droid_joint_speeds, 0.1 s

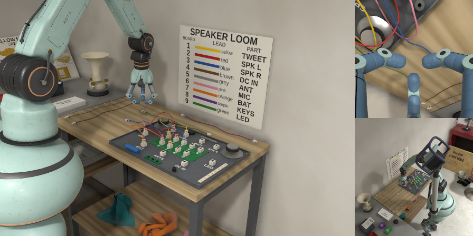R joints -8 29 109 2 34 -98, 470 76 113, 4 4 -100, -25 97 3, 25, tips 0 -21 133, 17 11 132, -17 10 132. Torso joints 306. Base. Camera -412 -900 603, 69 61 -39, 67 -74 2

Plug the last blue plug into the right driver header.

[-0.29, 0.19, -0.13, 0.04, -0.05, -1.08, 0.82, 0.000, 0.000, 0.000, 0.000, 0.000, 0.000, 0.000, 0.000, 0.000, 0.000, 0.000, 0.000, 0.00]
